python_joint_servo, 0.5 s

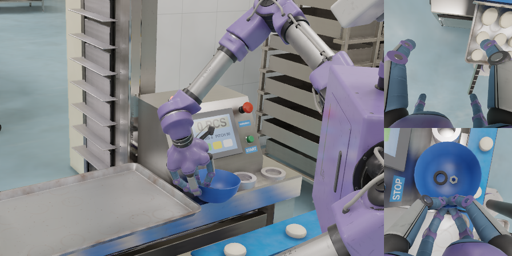R joints -37 126 115 -105 76 100, 381 -533 55, -25 -31 -92, -13 95 -29, 4, tips 0 -12 178, 11 -1 178, -1 12 178, -13 1 177. L joints 49 0 55 48 -131 138, 736 258 12, 0 0 -100, 0 -100 0, 195, tips 0 110 179, 110 0 179, 0 -110 179, -110 0 179. Camera 301 935 766, 7 -94 -33, -99 -9 5
right.servo_j([-0.654, 2.200, 1.999, -1.834, 1.322, 1.737])
right.gripper.move(0.004)
right.move_thumb(0.000, -0.012, 0.178)
right.move_index(0.011, -0.001, 0.178)
right.move_middle(-0.001, 0.012, 0.178)
right.move_ring(-0.013, 0.001, 0.177)
left.servo_j([0.850, 0.000, 0.964, 0.830, -2.284, 2.401])
left.gripper.move(0.195)
left.move_thumb(0.000, 0.110, 0.179)
left.move_index(0.110, 0.000, 0.179)
left.move_middle(0.000, -0.110, 0.179)
left.move_ring(-0.110, 0.000, 0.179)

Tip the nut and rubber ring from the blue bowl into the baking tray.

right.servo_j([-0.535, 2.168, 2.035, -1.864, 1.460, 1.666])
right.gripper.move(0.000)
right.move_thumb(0.000, 0.009, 0.164)
right.move_index(-0.019, 0.001, 0.156)
right.move_middle(0.001, -0.017, 0.157)
right.move_ring(0.014, -0.003, 0.158)
left.servo_j([0.851, 0.000, 0.962, 0.829, -2.282, 2.400])
